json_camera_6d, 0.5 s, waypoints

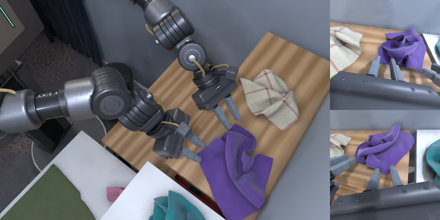R 83 105 689, 69 51 51, -30 85 -44, 29. L 181 28 732, 53 80 26, -75 59 -29, 28. Base. Camera 1842, -3 -47 -88
{"right": {"position": [0.083, 0.105, 0.689], "rotation": [0.659, -0.154, -0.736, -0.296, 0.847, -0.442], "gripper": 0.029}, "left": {"position": [0.181, 0.028, 0.732], "rotation": [0.392, 0.041, -0.919, -0.749, 0.595, -0.293], "gripper": 0.028}, "base": [0.000, 0.000, 0.000]}

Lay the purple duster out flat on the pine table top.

{"right": {"position": [0.100, 0.120, 0.707], "rotation": [0.656, -0.156, -0.739, -0.296, 0.847, -0.441], "gripper": 0.029}, "left": {"position": [0.195, 0.050, 0.743], "rotation": [0.382, 0.031, -0.923, -0.747, 0.598, -0.290], "gripper": 0.028}, "base": [0.000, 0.000, 0.000]}
